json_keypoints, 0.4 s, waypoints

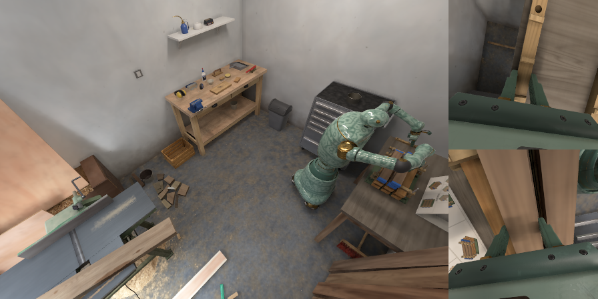R 475 42 980, 0 0 -100, -100 1 0, 55. L 485 557 838, 37 -1 -93, -1 -100 0, 23. Base. Camera 156 -1453 2236, -51 41 -75, 69 72 -8
{"right": {"points": [475.2, 41.7, 1100.4, 512.4, 41.3, 980.4, 437.9, 42.0, 980.4]}, "left": {"points": [441.1, 557.9, 949.7, 485.2, 535.9, 838.2, 485.7, 578.8, 838.2]}, "base": [0.0, 0.0, 0.000]}

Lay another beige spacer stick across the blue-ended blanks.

{"right": {"points": [533.5, 41.1, 1097.9, 565.8, 41.0, 977.9, 501.6, 41.6, 977.8]}, "left": {"points": [441.0, 557.9, 949.7, 485.3, 547.3, 838.3, 485.6, 567.3, 838.3]}, "base": [-0.1, 0.0, 0.000]}
